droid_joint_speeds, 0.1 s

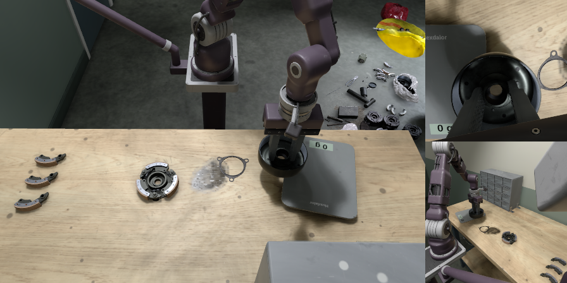R joints -38 28 -4 112 2 40 33, 425 168 81, 0 -1 -100, 0 -100 1, 36. Camera 871 22 678, -63 -2 -78, -2 100 -1

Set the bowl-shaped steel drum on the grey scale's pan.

[-0.41, 0.27, 0.06, -0.54, -0.03, 0.26, 0.50, 0.78]
